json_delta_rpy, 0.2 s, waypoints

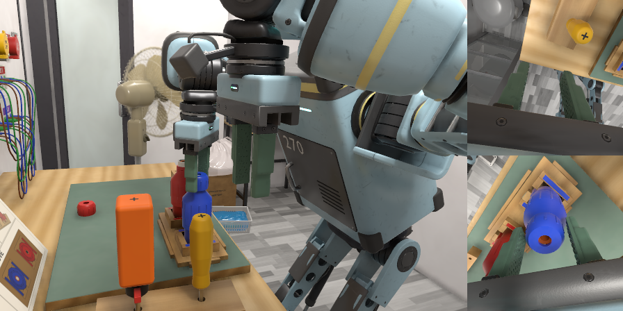R 422 106 167, 0 0 -100, 60 80 0, 50. L 431 365 256, -1 1 -100, 5 -100 -1, 39. Base. Camera 593 705 383, -37 -90 -25, -93 37 5

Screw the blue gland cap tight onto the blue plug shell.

{"right": {"position": {"x": 0.6, "y": -0.1, "z": -0.6}, "rotation": {"roll": 0.2, "pitch": -0.4, "yaw": 50.2}}, "left": {"position": {"x": 0.2, "y": 0.4, "z": -0.4}}, "base": {"forward": -0.1, "left": 0.4, "turn_left": 0.0}}
